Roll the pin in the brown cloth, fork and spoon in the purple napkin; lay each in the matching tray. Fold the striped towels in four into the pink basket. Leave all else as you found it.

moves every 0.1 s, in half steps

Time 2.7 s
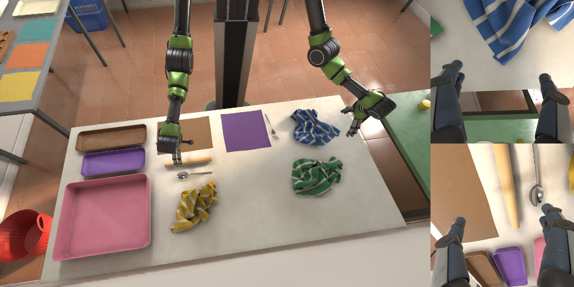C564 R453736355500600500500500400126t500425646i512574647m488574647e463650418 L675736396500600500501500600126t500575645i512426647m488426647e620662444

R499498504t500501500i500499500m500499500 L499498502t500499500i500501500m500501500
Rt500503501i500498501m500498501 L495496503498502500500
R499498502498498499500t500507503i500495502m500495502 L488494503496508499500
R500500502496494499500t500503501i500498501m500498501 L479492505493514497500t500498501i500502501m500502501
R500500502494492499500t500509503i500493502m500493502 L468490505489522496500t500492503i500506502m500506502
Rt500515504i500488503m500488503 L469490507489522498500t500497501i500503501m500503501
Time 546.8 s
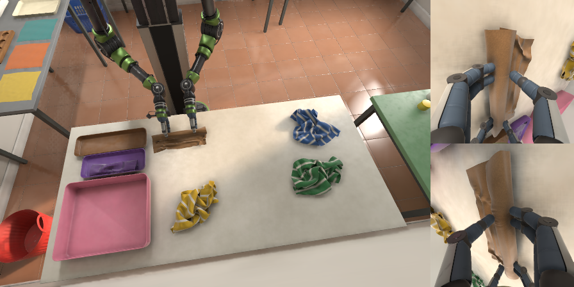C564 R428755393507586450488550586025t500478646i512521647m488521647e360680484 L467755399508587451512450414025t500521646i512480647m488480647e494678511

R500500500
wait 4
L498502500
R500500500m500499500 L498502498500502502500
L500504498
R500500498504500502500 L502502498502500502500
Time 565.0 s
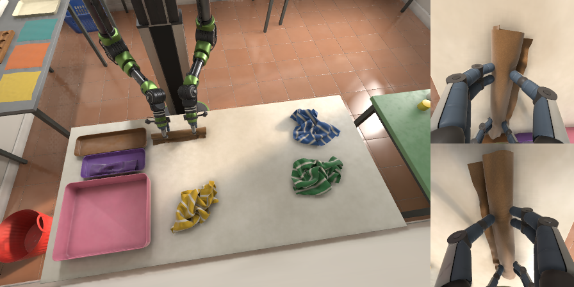C564 R427756392501600495486505599025t500479646i512521646m488521647e369681478 L467755398501600495515495401026t500522646i512479647m488479647e487681501

R505502484549500506500 L500498482549502508500
R503502484547500506500t500499500 L500502482549500508500
R503504484547500506500m500499500 L501504484549500508500
R503506484547498508500 L503504484547500508500
R503506484547500508500m500498500 L503506484547500508500i500501500
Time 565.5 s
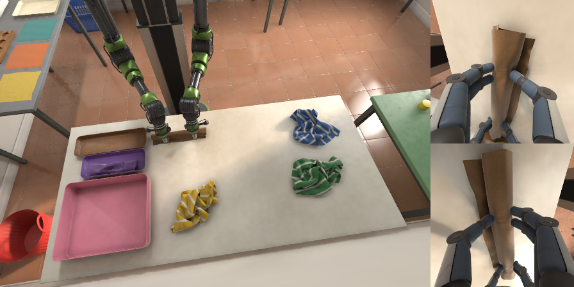C564 R428756389496595530486470594027t500478646i512522647m488522647e381681462 L468756395495595530514530406027t500522646i512478647m488478647e482681481

R503508484547500508500t500501500i500499500 L503506484547500508500t500499499m500502499
R503510484547500508500 L503508484547500506500
R503510486547500506500i500498500m500497499 L501510484547500506500i500503499m500503499
R503510486547500506500i500497500m500496499 L501510486547500506500m500504499
R501510488541500506500m500495499 L501510488543500506500i500504499
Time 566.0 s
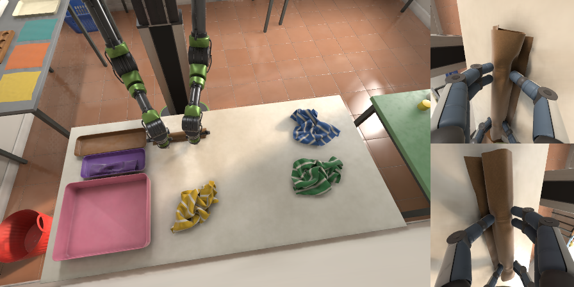C564 R428757387492581558488442580028t500478646i512523647m488523647e391674440 L468757392492581558511559420027t500521645i512477647m488477647e479676456

R499508494527500506500i500496500m500495499 L501506494m500502499
Ri500495499m500494499 Lt500497499m500503499
R498504504 L500502504502500500500t500494498i500506498m500505498
Ri500494499 Lt500493498i500507498m500507499
Ri500494498m500493498
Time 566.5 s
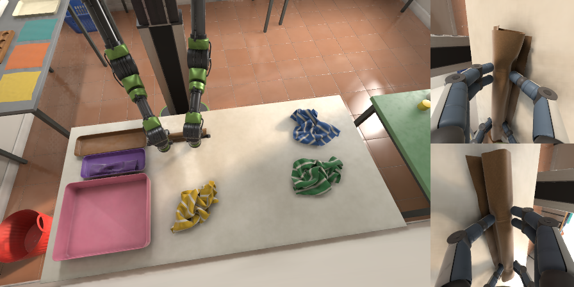C564 R429757386491573567489432573027t500479645i512522647m488523647e395669431 L468757392490573568510568428025t500520645i512478647m488478646e479672447

Rt500499500i500494498m500493498 Lt500492498i500508498m500507499
Ri500494498m500492498 Lt500493498
R500500500500500500500
Rt500499501i500493498m500492498
Rm500492498
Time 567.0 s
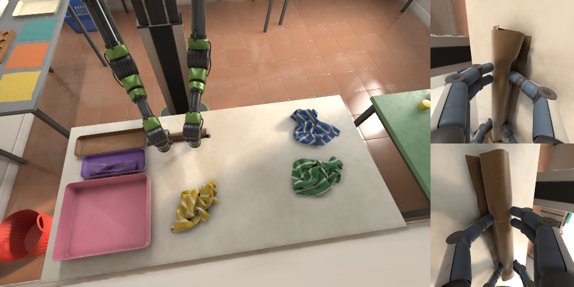C564 R429757385491573568489432572026t500477645i512520646m488521647e396669431 L468757392490573568510568428025t500519644i512477647m488478647e479672447

hold
Rm500493498
R498502504t500501500i500495499
Rt500499500i500497499m500495498 Lt500495498i500507498m500506498
Ri500498499m500496498 Lt500499500i500504499m500504499
Rt500499500i500499499 Lt500503501i500501500m500501500
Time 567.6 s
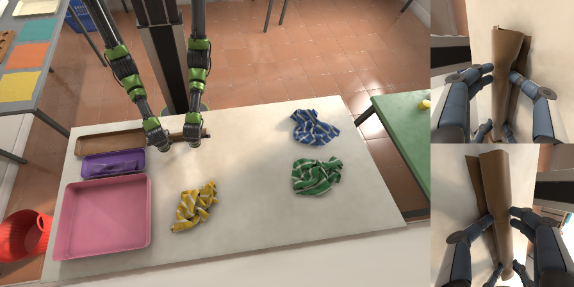C564 R429757385491573568489432572026t500477646i512520646m488520646e395669431 L468757392490573568510569428025t500519644i512477647m488477647e479672447

Rm500497498 Lt500505501i500500499m500500501
Rt500498500i500501500m500499499 Lt500506501i500499500m500498500
Rt500497500i500502500m500500499 Lt500506501i500498500
Ri500503500m500501500 Lt500506501
Rm500501500 Lt500507501i500499500
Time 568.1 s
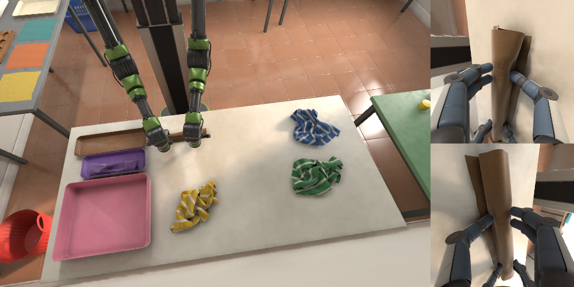C564 R429757385491573568489432572027t500476645i512521646m488521645e395669431 L468757392490573568510568428029t500522645i512476647m488476647e479672447

Rt500496500i500503500m500502500 Lt500508501
Ri500502501m500503501 L500500500
R498500502496502502500t500495501 L500496498496500498500t500509502
R498494502492502501500 L500490496494500499500
R498488500490502501500 L500486496490500499500t500508502
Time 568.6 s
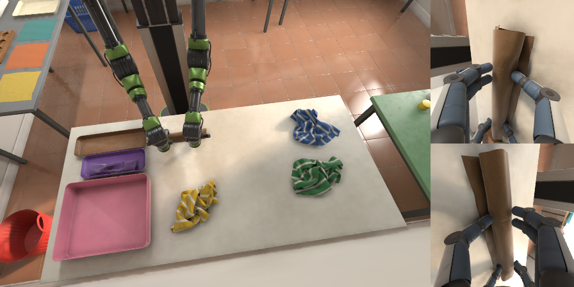C564 R429757385491574567489433573032t500475645i512524647m488524646e395670432 L468756391491574567510567427033t500526645i512475647m488475647e479673448

R498486502488500499500t500496501 L500486498488498499500
R500486502486500499500t500499500 L500488500484498497500
R499488506482500498500t500502500 L499488506480500496500t500498500
R499490508476500496500 L499488508473500494500t500495499
R497492512467500495500t500503500 L499490512467500495500
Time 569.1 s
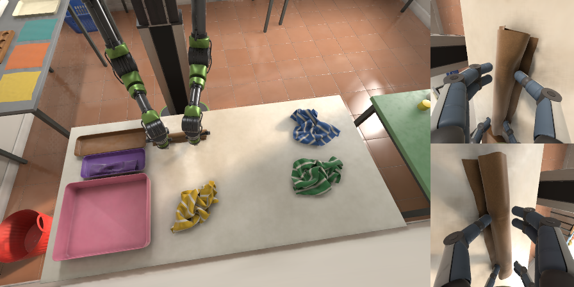C564 R428754385492581557489442581034t500473646i512524647m488524646e391674441 L468754391492582557512557419037t500529646i512475647m488475647e480676457

R497492514461500496500 L497492512461500496500t500496499
R497490516457500494500 L497492514457500494500
R497492516455500494500i500499500 L497492516455500492500t500497499i500502499m500502499
R497494516453500494500 L497494516455500492500t500499500i500501500m500501500
R497496516453500494500t500501500 L497494516455500494500t500498500i500502500m500502500
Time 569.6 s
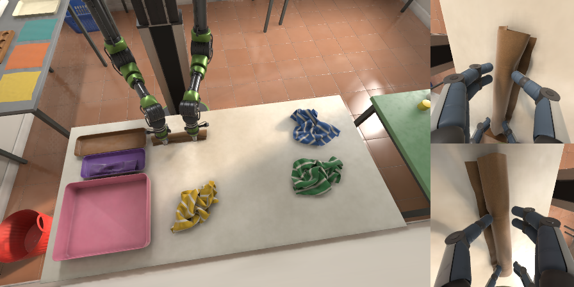C564 R428753388495595530487470594032t500475646i512524647m488524646e382680459 L468753393496595530514530406031t500525645i512476646m488476646e481681477

R497496514455500494500 L497496516455500494500t500495499i500504499m500504499
R497498514457500494500i500499500m500499500 L497498516457500494500t500498500i500501500m500501500
R497500516457500494500 L497500516457500494500t500501500
R498500518455500492500t500503499i500498499 L497500516455500492500t500501501
R498502518455500492500t500506498i500496499m500497499 L497502516453500492500
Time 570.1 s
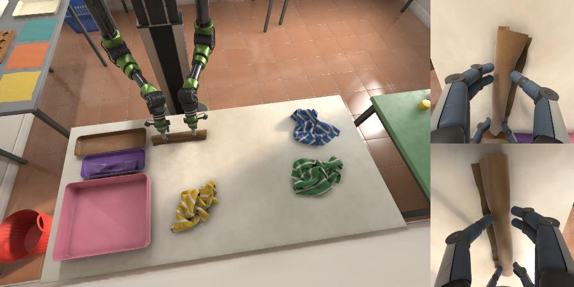C564 R428753389499600501487499599030t500476646i512523647m488523646e372682474 L468753395500600501515501401028t500523645i512478646m488478646e485681496

R497502516455498492500t500502500i500499500m500499500 L498502518453500494500t500498500i500501500m500501500
R497504516455498494500t500504499i500497499m500497499 L498504518455502494500t500494498i500504499m500504499
R499504514457498494500t500499500i500500501m500500501 L497504516459502494500t500498499i500501500m500501500
R499504514461500494500t500503499i500497499m500498500 L495504512463502495500t500496499i500503500m500503500
R499504510467500495500t500498501i500500501m500500501 L497506510467500495500t500502501i500499501m500499501
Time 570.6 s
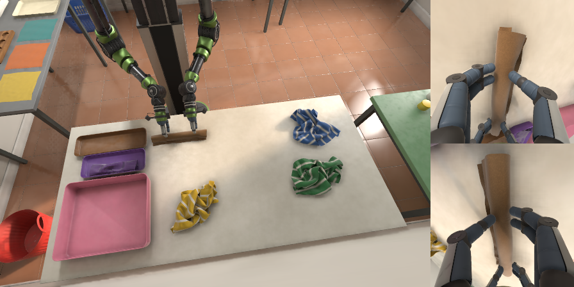C564 R427754392504594467487533593023t500480644i512520646m488521646e363681483 L467753397505594467514467407023t500519644i512480646m488480646e491679509

R499506508474500496500 L497506506474500496500
R500508502480500496500 L498508504480500498500
R500510500486500497500 L500510498484500499500
R500512498490500499500 L500510498490500499500
L500506498494500499500
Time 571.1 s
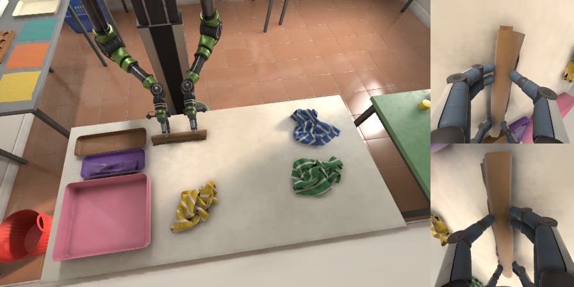C564 R428755392506588454488547587025t500479645i512520647m488521647e361680483 L467755398507588454513453413025t500521645i512479647m488479647e493678510

hold
hold
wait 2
R500500500
R500498498500498498500 L500502498t500501500
R500498496 L500502498500502502500
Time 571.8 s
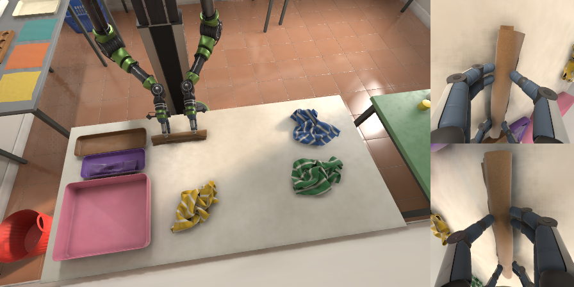C564 R428756392507588452487548587026t500478646i512520647m488521647e361680483 L467756397507588453513452413026t500522645i512479647m488479647e493678510

hold
R500498496510500501500 L502500496508500501500
R501496492524500504500 L503498492522500502500t500499500
R503496486537500505500t500501500 L503496486537500505500
R503496484543500506500 L503496484545500506500
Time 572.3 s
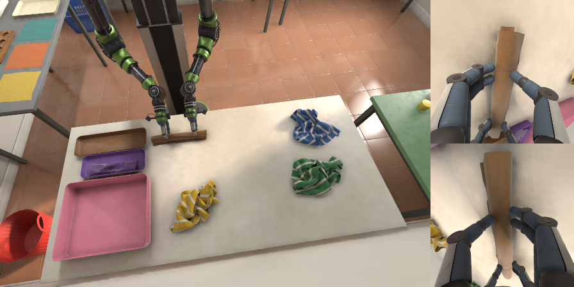C564 R428755390505594465487535593025t500478646i512520647m488521647e363681483 L468755396505593465514464408026t500523645i512479647m488479647e491679508

R504496482547500506500 L500498482547500508500
R504498482547500506500 L500498480547502508500
R504498482547498506500 L500498482549502508500
R505500484547498508500t500499500 L501498484549502508500
R503500484549498508500 L499500484547502508500
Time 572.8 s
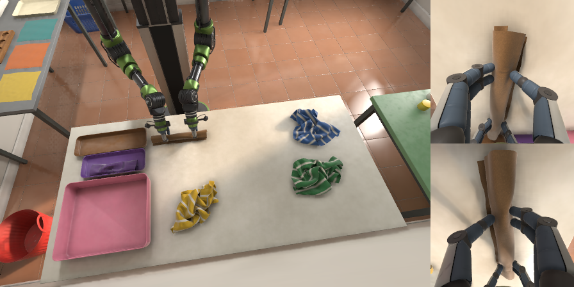C564 R428756387500600498486502599025t500478646i512520647m488521647e373682474 L468756392500600499514499401026t500522645i512479647m488479647e485681495

R503502484549500508500 L501502484547500508500m500501500
R503504484549500506500 L500504482547500508500
R503504484547500506500 L501504484547500508500
R503506484547498508500t500501500i500500499m500499500 L503506484547500508500
R503506484547498508500 L503508484547500506500i500501499m500502499
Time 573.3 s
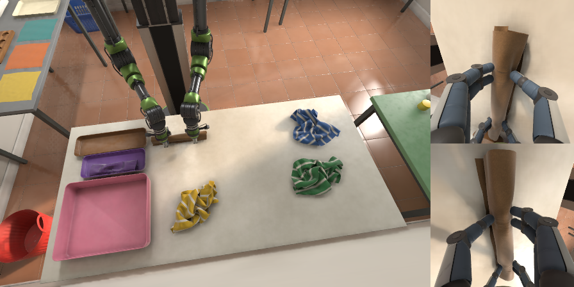C564 R429756384496595530486470594027t500478646i512521647m488522647e384680456 L468756390495596529513529405027t500522645i512478647m488478647e481681474

R503508484547500508500 L503508484547500506500i500502499
R503508486547500506500i500499500 L503510486547500506500m500503499
R503510486547500506500i500498500 L503510486547500506500
R503510488545500508500m500497499 L501510486547500506500t500497499
R501508490537500507500m500496499 L501508490539500504500t500494498i500505499m500505499
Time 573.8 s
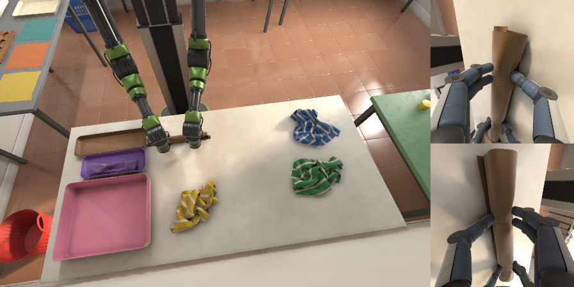C564 R429758382492579561488439578027t500479645i512523647m488523647e395670432 L469757387491579560511561421027t500521645i512477647m488477647e479673448

R500506496522500504500i500496500m500495499 Lt500492497i500507498m500507498
Ri500495499 L500504500510500501500t500493498m500508498
R498502504m500493498 Li500508498
Rt500497501i500493499 Lt500493498i500509498m500509498
Ri500493499m500492498 Lt500492498
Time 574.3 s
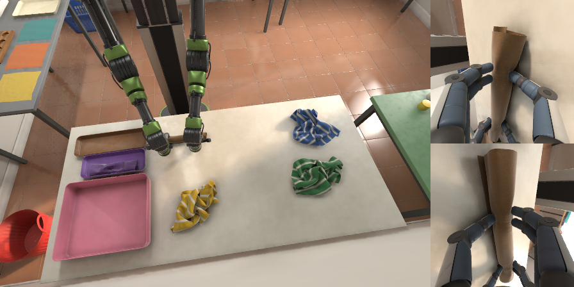C564 R429757381490572568489431571026t500479645i512522647m488522647e399663423 L469758386490572569509569428026t500520644i512477647m488477647e479668438

Ri500493498m500493498
R500500500500500500500t500498501m500493498 Lt500493498
Rm500493498
R498500502t500498501m500493498
Ri500494498
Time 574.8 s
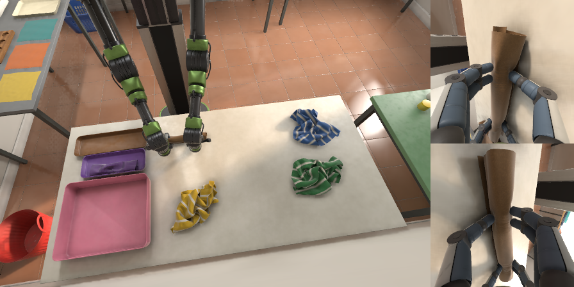C564 R429757380490572569489430571025t500478646i512521646m488521646e399663423 L469758386490572569510569429026t500520644i512477647m488477647e479667438

hold
Rt500497500i500497499m500497499
Rt500497500i500498499 Lt500497499i500506498m500506498
Ri500499499m500498499 Lt500501500i500502499m500503499
Rt500497500 Lt500504501i500501500m500501500
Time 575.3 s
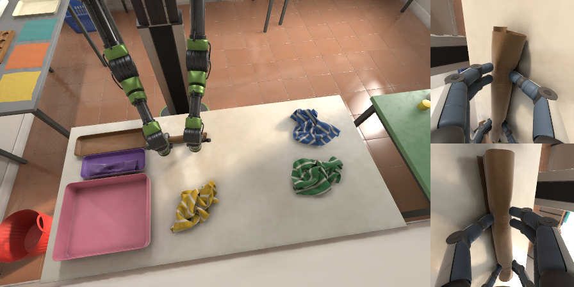C564 R429757381490572569489430571026t500477645i512520646m488520646e399663423 L469758386490572569510569429026t500520644i512477647m488477647e479667438

Rt500495500i500501500m500501500 Lt500506501i500499500m500499500
Ri500502500 Lt500507501
Rt500494500i500503500m500502500 Lt500508502i500499500
R498504502496500500500i500503501m500503501 L500502502t500508502
R498502502494502501500t500494501i500503501 L500498502496498498500t500509502
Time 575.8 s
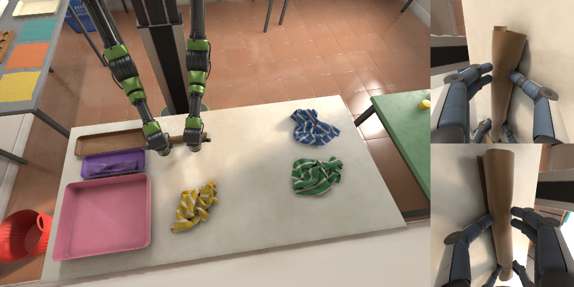C564 R429757381490572568489431571029t500476644i512523646m488522646e399663423 L469757386490572568510569428029t500521644i512476647m488476647e479667438

R500496500492502501500m500503501 L502492500492498499500t500510502
R500490498490502501500t500493502 L502488500490498497500t500510502
R500486498488500499500m500501500 L502488500488500497500
R498486500486500499500 L500488500486500495500t500506501
R498488504482500498500t500499501 L498488504482500496500
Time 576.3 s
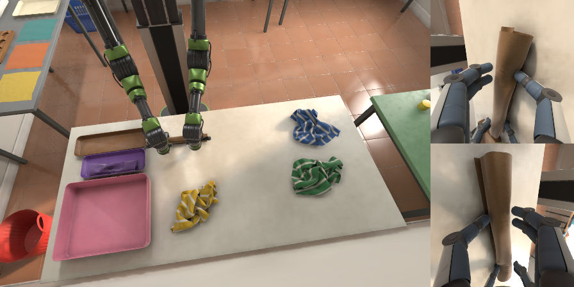C564 R429755380491577563489437577037t500470646i512524646m488524647e396668429 L469755385491578562511563423038t500531646i512476647m488476647e479671445

R499490506476500496500t500503500 L499488506478500496500t500499500
R499490510470500497500t500505499 L499490510469500495500t500495499
R499490512463500495500 L497490512463500495500t500494499
R497490514459500494500 L497490516459500494500
R497492516457500494500 L497492516457500494500t500499500i500501500m500501500
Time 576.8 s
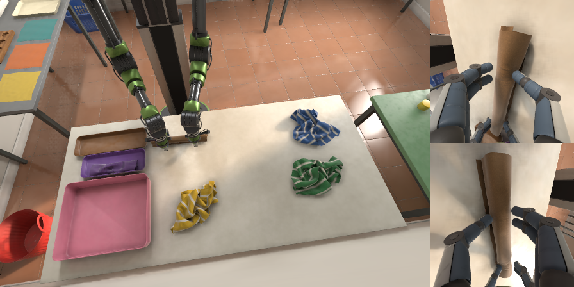C564 R429754381494591542487458590033t500474645i512524647m488524647e389676445 L469753387494591542513542410033t500526646i512476647m488476647e480678461

R497492516455500494500t500501500 L497492516455500492500t500498500
R497494516453500494500 L497494516453500492500
R497496516455500492500 L497496516455500494500
R497498516455500492500i500499500m500499500 L497498516455500494500t500499500i500501500
R497498516455500494500t500504499i500497499m500496499 L497500516455500494500t500499500
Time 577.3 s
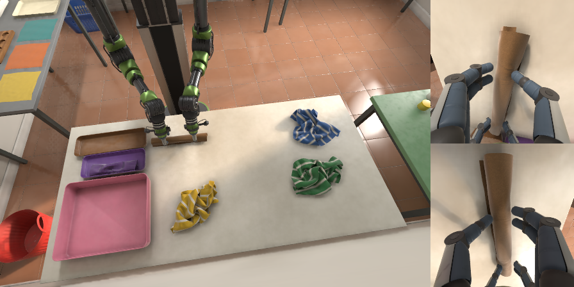C564 R429753383498599510486490599031t500475645i512524646m488524647e380681463 L468753389499599510515510402031t500524646i512477647m488477647e482681483

R497500516455500494500t500501500i500499500m500499500 L497500516455500492500t500498500i500501500m500501500
R498502518455500494500t500505499i500496499m500496499 L497500516455500492500t500499500i500501500
R498502518455500492500t500499500i500501500m500500501 L497502516453500492500t500498500i500501500
R498502518455500492500t500504499i500497499m500496499 L498502518455500494500t500495499i500504499m500504499
R497504516457500494500t500499500i500501500m500501500 L498504518457500494500t500499500i500501500m500501500
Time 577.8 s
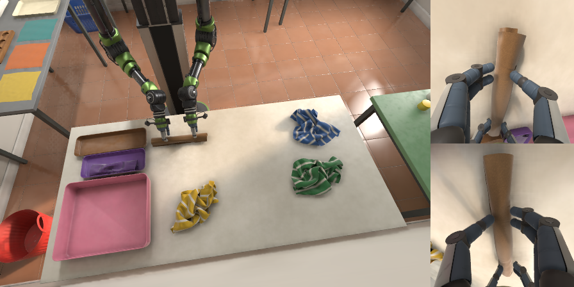C564 R428753386503597478487523597025t500479644i512521646m488520646e370681477 L468753391504597477515477404025t500521645i512479646m488479646e486681500

R497504514459500494500t500503500i500498500m500497499 L497504514461502496500i500501500m500501500
R499504510463498495500t500507498i500495499m500495498 L497506512465502495500
R499506508471498495500t500510497i500492498m500492498 L497506508472502497500
R500508504478500496500t500498501i500501501m500502501 L496508504476500496500
R500510500482500498500 L498510500482500498500
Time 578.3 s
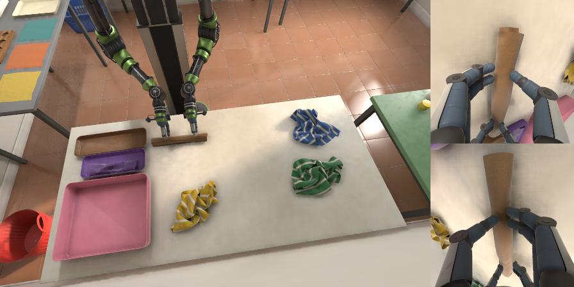C564 R428755387506590456488544589016t500484644i512517645m488517645e364681482 L468755393507590456513456411026t500522645i512479647m488479647e490679507

R500512498488500499500 L500512498486500499500
R500508500492500499500
hold
Lt500499500
Rt500499500
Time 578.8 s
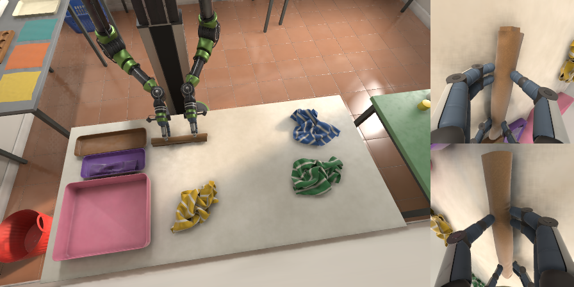C564 R428756387506587452488549587025t500478645i512521647m488520647e364681481 L468756392507587452513451414026t500522646i512479647m488479647e491679507

hold
Rt500500501
R500500498502500500500
R502498496502498500500 L500500498502502498500
Lt500498500
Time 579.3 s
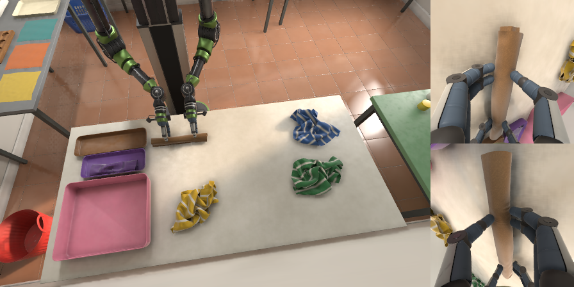C564 R428755386507588452487548587026t500478646i512521647m488520647e364681481 L468755392507588452512452413026t500522646i512479647m488479647e491679507

R502500496502498500500 L500500498502500500500
R499498494512500503500 L501500494512500503500
R501496490526500504500 L503498490526498504500
R501496486541500506500t500501499 L503496486539500504500
R502498482547500506500 L503496484547500506500
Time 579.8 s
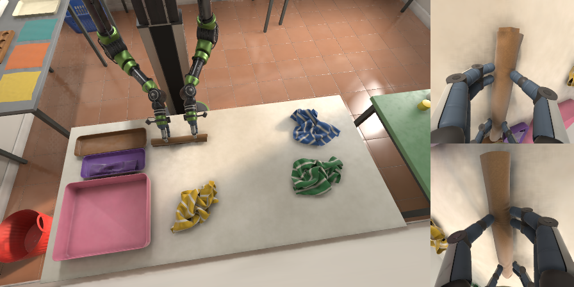C564 R428755385505594467487534593026t500478646i512521647m488521647e367681480 L468755390506594465514465407026t500522646i512479647m488479647e488680504

R502498482547500508500 L502498482549500508500
R505500484547500508500 L500500482549502508500t500498499
R505498484547500508500t500501500 L501502484549502508500
R505498484549498506500 L501498484549502508500
R505500484549498506500 L501500484549500508500
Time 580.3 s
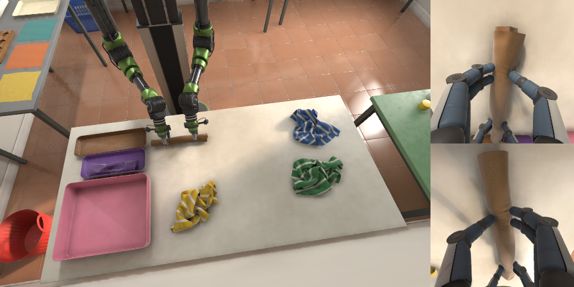C564 R429755382500600497486503599025t500479645i512521647m488521647e376682469 L469755387501600496514496401024t500520645i512479647m488479647e483682489

R503502484549500506500 L501502484549500508500
R503504484547500508500 L501504484549500508500t500501501
R503506484547500508500m500499500 L503504484547500508500m500501500
R503506486547500508500i500499500 L503506484547500508500
R503508486547500506500 L503506484547500508500t500501501
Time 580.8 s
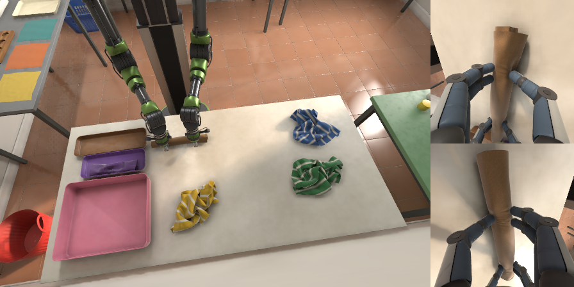C564 R430756378495594535487465593026t500478645i512522647m488522647e387678450 L469756384495594534513534407025t500521645i512479647m488478647e480679468

R503508486547500506500m500498500 L501508486547500508500m500502500
R503510486547500508500i500498500 L503510488547498506500i500501500
R503510486547500508500 L503510486547498506500
R510504473541500504500 L503508486547500506500m500503500
R501506492533500505500i500497499m500496499 L501504492537500505500
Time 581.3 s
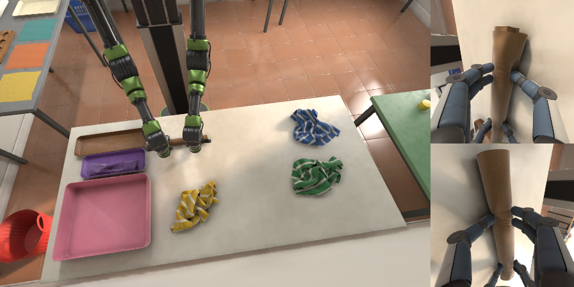C564 R431757375491577564488436576027t500479645i512523647m488523647e398664424 L469757381491576564511565425027t500522646i512478647m488478647e479669441

R498504502i500496499 Lm500504499
R493504513i500496499 Li500503500
Rt500500501m500495499 Lt500501499i500503499
Ri500496499 Lm500505498
Ri500495499m500495499 Li500503499
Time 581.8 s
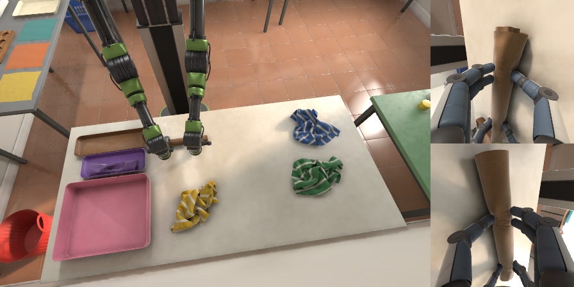C564 R430757375490573568489431572026t500478646i512521647m488522647e402656415 L469757381491573568510569428026t500523645i512480646m488479647e479663432

Rm500495499 Lm500504499
Rt500499500i500496499m500496499 Li500501500m500503499
hold
R496502504t500496499i500498499m500498498 L500500502t500502501i500498500m500500499
R496502504500502502500i500499499 L500498502i500498500
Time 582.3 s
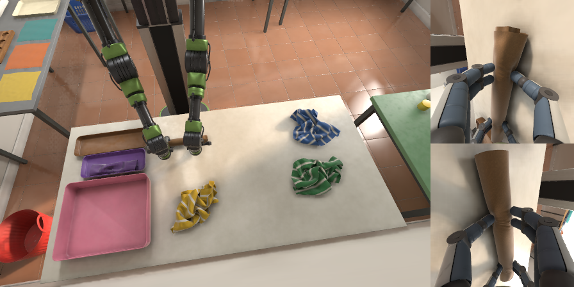C564 R430757375490573568489431572027t500478645i512521647m488522646e402656414 L469757381491572568511569428027t500523645i512479647m488479646e479663432

R496500502t500494500i500501499m500500499 Lt500505501i500495500m500498500
R498498502t500493501i500502500m500501500 L500496502m500497500
R498498502498500500500t500491501i500505500m500503500 Lt500508500i500495500m500495501
R498498504496500500500t500491501m500504501 L500496502498500500500t500508500i500497500
R498498504492500499500t500489501i500505501m500506501 L500498502492500501500t500509500i500497500m500495500
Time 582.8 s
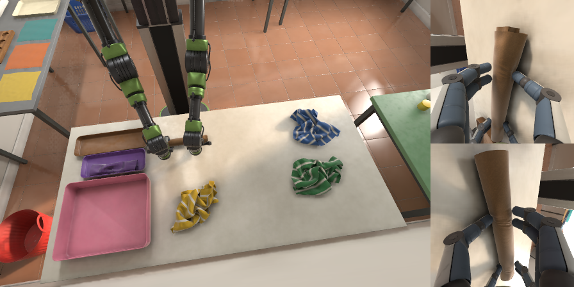C564 R430757375490573568490431572033t500475645i512526646m488524646e402655414 L470757381491573568510569428036t500526645i512473647m488474647e479663432

R497498506482500498500t500489501 L498498504484500497500t500509501m500497500
R497498508474500496500t500488501i500504500m500504500 L499498506474500496500t500510501i500497500m500497500
R495498511463500495500t500488501 L497498510463500495500i500498500m500498500
R495498512457500494500t500487501i500503500m500503500 L499498512457500494500t500511501i500497500m500497500
R495498512455500494500t500488501 L499498512455500494500t500510501
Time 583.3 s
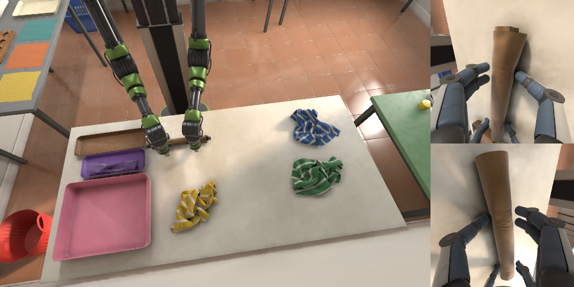C564 R430756376493586550488449585046t500467645i512530647m488530647e394670433 L469756382493586550512551415046t500533645i512470647m488470646e479673449

R495500514455500494500t500488501i500503500m500504500 L499498512457500494500t500511501i500497500m500496500
R497502512457500494500 L497502512459500494500
R497506512461500496500t500492501i500503500m500503500 L497506512461500494500t500507500i500497500m500497500
R497510512461500496500t500495501m500502500 L497508512463500493500t500503500
R497512512461502496500t500501500m500501500 L499512510461500496500t500498500i500499500
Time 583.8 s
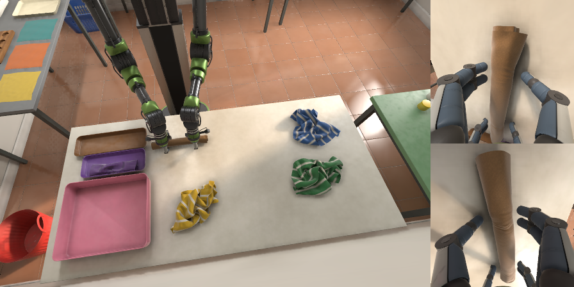C564 R429757377496596526486473595058t500458646i512533647m488533647e386678452 L469757383497597526514526404058t500542646i512467647m488467646e480680469

R497514512459500494500t500504500 L499512510459500494500t500496500
R497514510461500494500i500499500m500499500 L499512508461500496500t500495500i500501500m500501500
R499510508469500495500t500505500 L499508508470500497500t500495500
R501506506480500496500t500505500 L498506504480500498500t500499500m500500501
R500502504t500505500 Lt500496499i500504499m500504499
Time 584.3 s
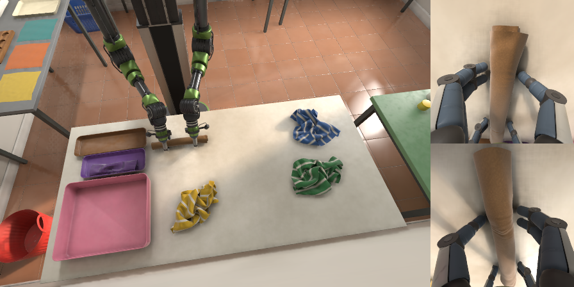C564 R429760379499600502486498599052t500463646i512532647m488533647e380681463 L469760384500600501514501401052t500537646i512467647m488467647e482682483

R500500502494500499500t500502500i500498500m500498500 Lt500497500i500501500m500501500
Rt500506499i500495499m500495499 Lt500495499i500503499m500503499
Rt500508498i500492499m500492499 Lt500498500i500499500m500500501
Rt500510498i500492499m500492499 Lt500497500i500502500m500503500
Rt500500501i500501501m500501501 Lt500500501i500500501m500500501
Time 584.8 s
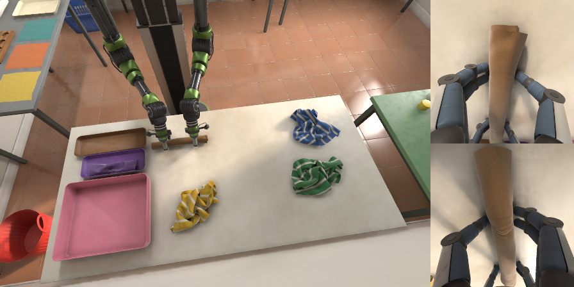C564 R429760378500600500486500599035t500473644i512525646m488525646e379681464 L469760384500600500514500401045t500532645i512470646m488470647e482682483

Rt500498501 Lt500498500i500501500m500502500
Lt500494499i500505499m500505499
Ri500502500m500502500 Lt500499500i500501500m500501500
Rt500501500i500499500m500499500 Lm500501500
Rt500503499i500497499m500497499 Lt500499500i500501500m500501500
Rt500506499i500494499m500495499 Lt500499500i500500501m500501500
